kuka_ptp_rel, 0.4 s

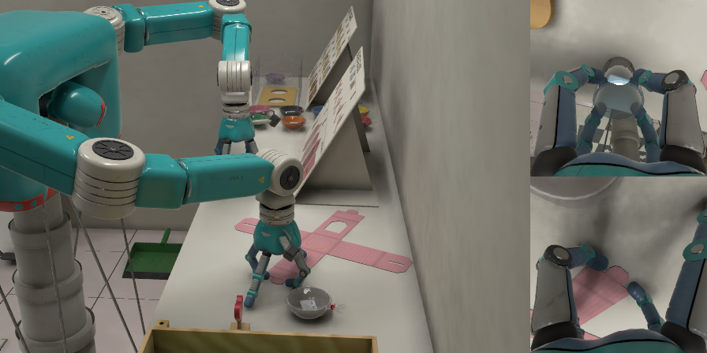R joints 74 27 -73 65 78 -80 -111, 546 -122 -1, 0 0 -100, -96 29 0, 33, tips 0 -23 111, 96 0 109, 0 24 111, -95 0 110. L joints 76 65 -83 124 -98 75 59, 373 233 62, 0 0 -100, 96 -29 0, 47, tips 0 30 123, 30 0 123, 0 -30 123, -30 0 123. Torso joints 398. Base. Camera 783 -1139 640, -23 89 -39, 97 24 -1

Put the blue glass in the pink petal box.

R: PTP_REL {A1 0.00, A2 0.03, A3 0.00, A4 0.07, A5 -0.01, A6 0.00, A7 0.03}
R: GRIP(20.5)
R: SET_thumb({thumb_x 0.0, thumb_y 5.3, thumb_z -0.7})
R: SET_middle({middle_x 0.0, middle_y -6.1, middle_z -0.8})
L: GRIP(31.5)
